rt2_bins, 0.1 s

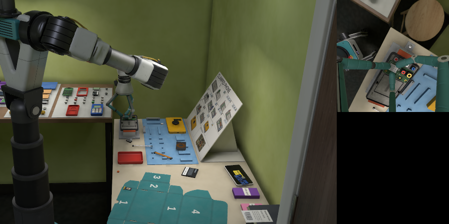R 520 -66 826, 0 0 -100, 64 -77 0, 16, tips 0 -12 166, 14 6 167, -15 7 167. Base. Camera -912 -1261 1677, 77 50 -39, 56 -82 4

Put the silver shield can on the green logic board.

0 128 128 128 127 128 129 253 128 128 128 128 128 128 128 128 128 128 128 128
